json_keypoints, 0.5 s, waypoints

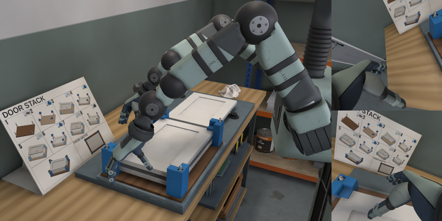R 616 -59 180, 4 41 -91, 81 -54 -21, 81, tips 12 -10 103, 18 89 104, 4 90 105, -11 90 102. L 512 269 205, -22 -8 -97, -91 -35 23, 81, tips 13 10 103, 18 -89 104, 3 -90 105, -11 -90 102. Base. Camera 294 988 716, 16 -90 -41, -98 -19 3
{"right": {"points": [610.8, -108.2, 289.0, 574.8, -31.4, 190.4, 656.5, -86.0, 169.2], "thumb": [12.2, -10.1, 103.3], "index": [17.9, 88.8, 104.4], "middle": [3.8, 89.6, 105.3], "ring": [-10.5, 90.1, 102.2]}, "left": {"points": [538.1, 278.9, 321.9, 466.1, 251.9, 217.0, 557.6, 286.6, 193.5], "thumb": [12.6, 10.2, 103.3], "index": [17.5, -88.9, 104.3], "middle": [3.4, -89.6, 105.0], "ring": [-10.5, -89.8, 102.0]}, "base": [0.0, 0.0, 0.000]}

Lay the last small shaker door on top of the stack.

{"right": {"points": [582.1, -249.9, 298.8, 552.0, -150.6, 220.3, 600.3, -224.8, 172.5], "thumb": [12.3, -9.9, 103.2], "index": [18.2, 89.2, 104.2], "middle": [3.8, 89.7, 105.3], "ring": [-10.5, 90.0, 102.6]}, "left": {"points": [549.9, 197.1, 298.7, 486.1, 118.7, 216.8, 541.6, 187.8, 169.2], "thumb": [12.6, 10.1, 103.7], "index": [17.2, -89.3, 104.5], "ring": [-10.5, -89.9, 102.0]}, "base": [0.0, -0.2, 0.000]}
